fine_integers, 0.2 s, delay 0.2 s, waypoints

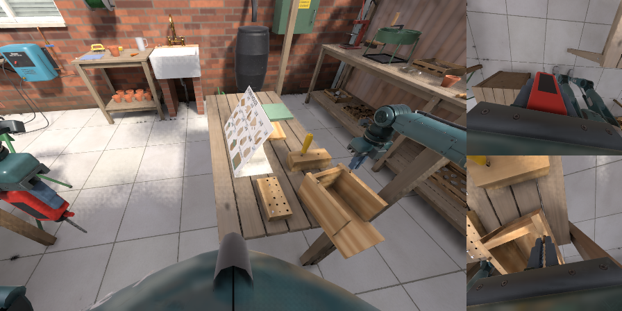R 534 -448 175, 0 1 -100, 16 -99 -1, 6. L 296 397 321, -1 -1 -100, 1 -100 1, 42. Base. Head 0 44. Camera 112 0 634, 72 0 -70, 0 -100 0
53365,-44844,17517,-31261,-2479,-38,610,29600,39719,32070,31281,93,-80,4179,0,0,0,3,7684

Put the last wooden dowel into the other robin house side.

53347,-44926,17001,-31372,-2393,-197,0,29557,39706,32157,31377,-106,-123,3185,-6,-26,-2,-4,7684
